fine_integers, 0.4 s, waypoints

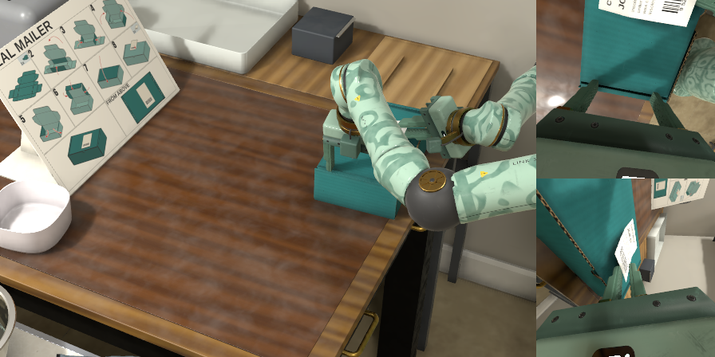R 550 5 107, 85 -25 -47, 49 6 87, 14. L 592 151 91, 2 -16 -99, -99 -11 0, 91. Base. Camera 112 1336 1101, 38 -68 -63, -88 -48 -1
54971,509,10730,15690,14343,6648,1398,59152,15065,9099,22515,-20230,1821,9084,0,0,0

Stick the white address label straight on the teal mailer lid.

54362,364,11977,16358,15285,5715,1101,59135,15141,7989,22449,-20129,1565,9188,1,0,-3
